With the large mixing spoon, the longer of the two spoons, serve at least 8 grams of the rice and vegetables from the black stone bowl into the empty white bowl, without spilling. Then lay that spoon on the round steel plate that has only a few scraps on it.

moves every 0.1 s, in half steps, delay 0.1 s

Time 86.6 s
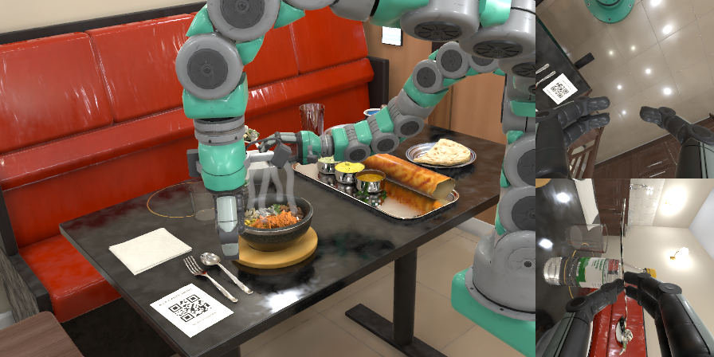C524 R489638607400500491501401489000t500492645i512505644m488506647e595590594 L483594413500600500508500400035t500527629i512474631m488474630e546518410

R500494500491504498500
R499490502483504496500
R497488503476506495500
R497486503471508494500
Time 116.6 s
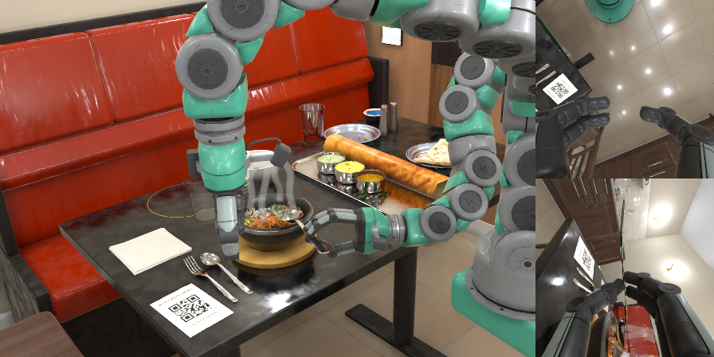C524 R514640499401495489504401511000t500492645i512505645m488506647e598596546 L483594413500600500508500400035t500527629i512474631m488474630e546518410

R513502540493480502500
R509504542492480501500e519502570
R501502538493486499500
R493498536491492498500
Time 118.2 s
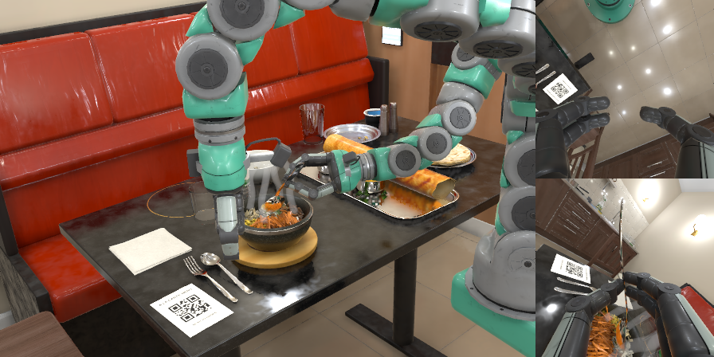C524 R504623531402505482483430570000t500492645i512505645m488507647e611576569 L483594413500600500508500400035t500527629i512474631m488474630e546518410

R488494529474504491500e502484504
R489506525475504492500e495494503
R491514519477504493500e487496499
R495520515481504494500e490506499
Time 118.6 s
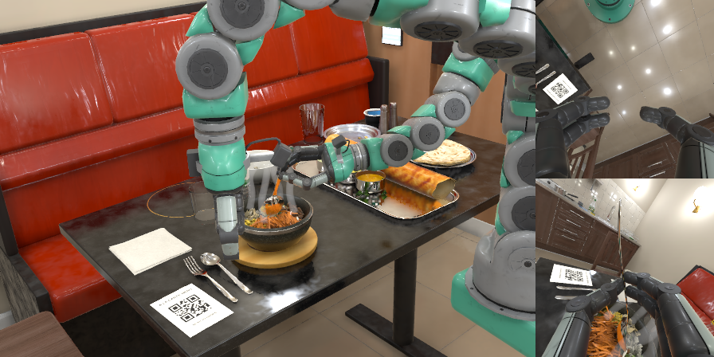C524 R501624537402508483481447582000t500492645i512505645m488507647e610574569 L483594413500600500508500400035t500527629i512474631m488474630e546518410

R495524512483504496500e495516503
R496526510484504497500
R496526510487502497500
R494526519489502498500
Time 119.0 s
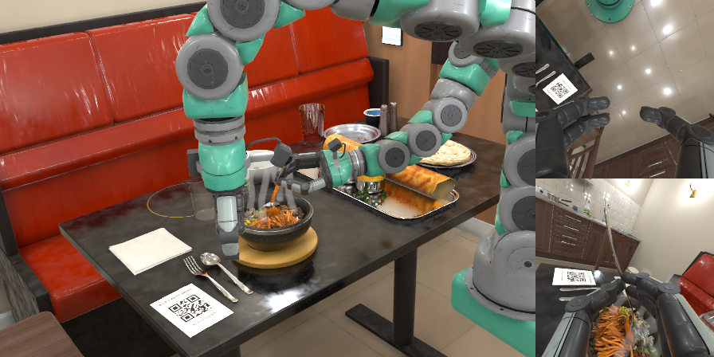C524 R500629539402509484482457588000t500492645i512503644m488508647e609577570 L483594413500600500508500400035t500527629i512474631m488474630e546518410

R491528526490502499500t500523487i500479486m500484492
R492528525497502503500
R494528516508502507500
R500530497519500509500i500480487m500481491
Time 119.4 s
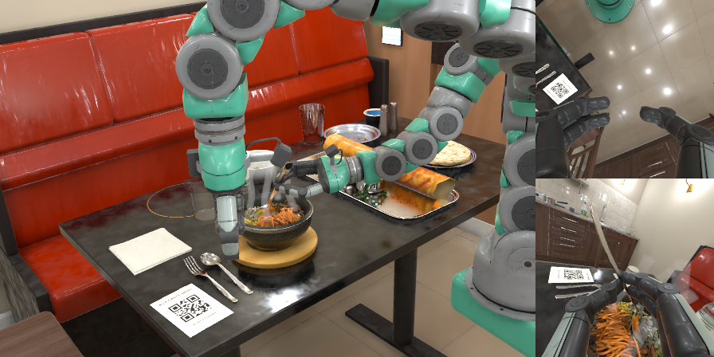C524 R499633543401507485483458589000t500492645i512502643m488510648e607581571 L483594413500600500508500400035t500527629i512474631m488474630e546518410

R504532483526500509500
R507532477531500511500
R507532477533500510500
R508530478533500510500
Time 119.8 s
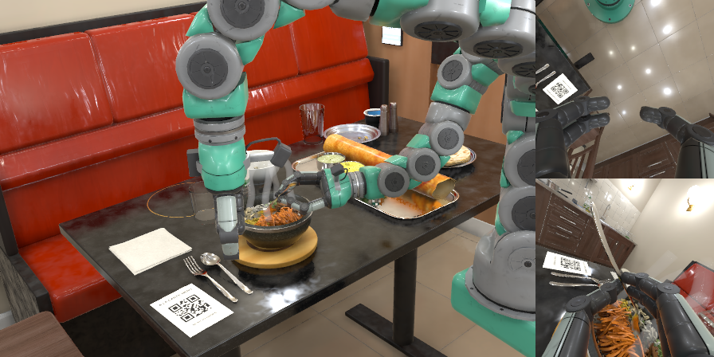C524 R501640538401502486488437577000t500492645i512503644m488510648e603588568 L483594413500600500508500400035t500527629i512474631m488474630e546518410

R507526480535500512500e485532487
R506522481536500510500
R506520481536500510500
R506518481535500509500
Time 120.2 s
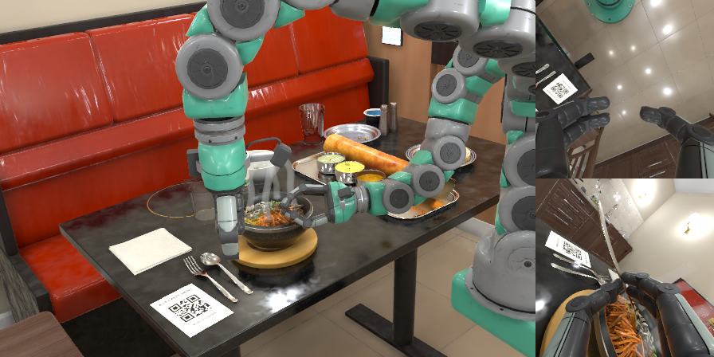C524 R502645534401498486494419558000t500492645i512503644m488509647e599594565 L483594413500600500508500400035t500527629i512474631m488474630e546518410

R505516485535500509500
R505516488536502507500
R503514487537502509500
R502510489533500510500
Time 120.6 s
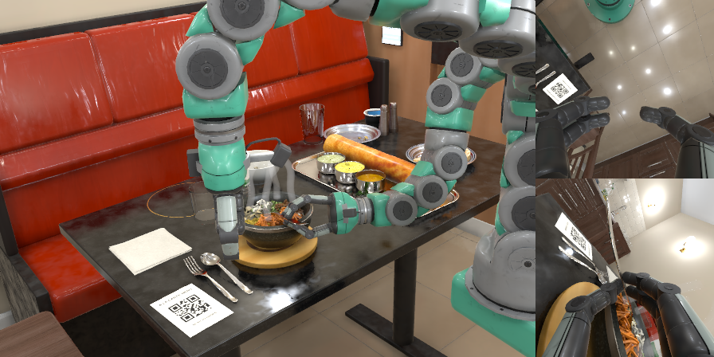C524 R503648531401496487498407537000t500492645i512504644m488508647e596596563 L483594413500600500508500400035t500527629i512474631m488474630e546518410

R505510488532498509500m500485493
R508510488530498508500
R506508490529498509500
R506506490526496509500e496514502
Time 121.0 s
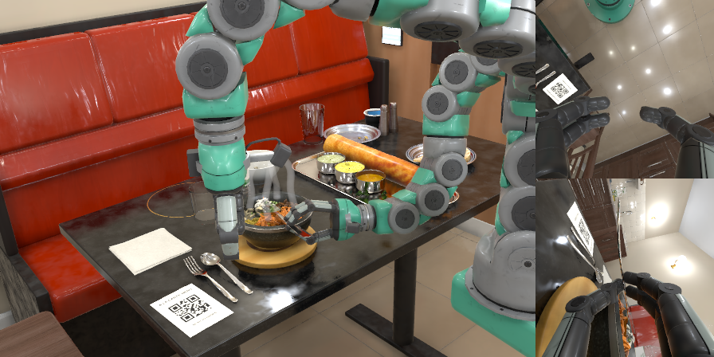C524 R504650528402492484506401512000t500492645i512505644m488507647e592599560 L483594413500600500508500400035t500527629i512474631m488474630e546518410

R508506488523496507500
R509504487519496506500
R510500485516494506500
R510498488515492507500
